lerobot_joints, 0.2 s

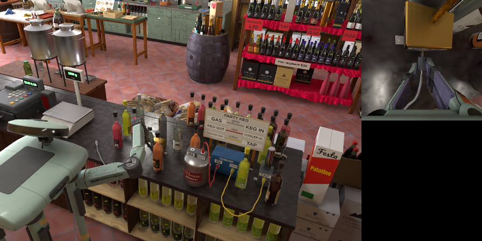R joints 71 101 -81 96 -100 94 26, 761 -271 75, 21 -31 -93, -6 -95 30, 16. Torso joints 616. Base. Camera -662 -914 1306, 80 25 -54, 32 -95 3
{"j1.pos": 70.9, "j2.pos": 100.9, "j3.pos": -81.0, "j4.pos": 95.6, "j5.pos": -100.1, "j6.pos": 94.0, "j7.pos": 25.6, "grip.pos": 14, "t1.pos": 615.8, "forward.pos": 0.0, "left.pos": 0.0, "turn_left.pos": 0.0}

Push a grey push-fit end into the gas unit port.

{"j1.pos": 70.1, "j2.pos": 100.9, "j3.pos": -81.3, "j4.pos": 94.4, "j5.pos": -100.3, "j6.pos": 93.7, "j7.pos": 25.2, "grip.pos": 0, "t1.pos": 615.8, "forward.pos": 0.0, "left.pos": 0.0, "turn_left.pos": 0.0}
